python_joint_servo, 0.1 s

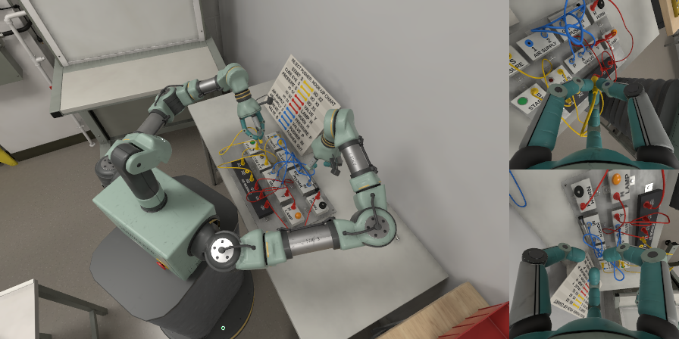R joints 106 53 -81 103 -120 123 87, 488 -269 275, 13 11 -98, -25 97 8, 29, tips 0 -23 132, 20 11 132, -19 11 133. L joints 84 23 -63 85 -103 106 -90, 500 -10 238, -21 -58 -79, -45 -66 60, 6, tips 0 12 145, 8 -5 144, -10 -6 145. Torso joints 327. Base. Camera -106 -405 1044, 47 32 -82, 57 -82 0
right.servo_j([1.856, 0.918, -1.411, 1.801, -2.088, 2.143, 1.516])
right.gripper.move(0.029)
right.move_thumb(0.000, -0.023, 0.132)
right.move_index(0.020, 0.011, 0.132)
right.move_middle(-0.019, 0.011, 0.133)
left.servo_j([1.473, 0.397, -1.104, 1.484, -1.802, 1.849, -1.573])
left.gripper.move(0.006)
left.move_thumb(0.000, 0.012, 0.145)
left.move_index(0.008, -0.005, 0.144)
left.move_middle(-0.010, -0.006, 0.145)
torso.move(0.327)
base.move(0.000, 0.000, 0.000)

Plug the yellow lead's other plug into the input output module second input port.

right.servo_j([1.935, 0.971, -1.514, 1.746, -2.097, 2.209, 1.227])
left.servo_j([1.567, 0.369, -1.272, 1.614, -1.971, 1.933, -1.658])
left.gripper.move(0.022)
left.move_thumb(0.000, -0.012, 0.129)
left.move_index(-0.018, 0.012, 0.122)
left.move_middle(0.018, 0.013, 0.120)
torso.move(0.328)
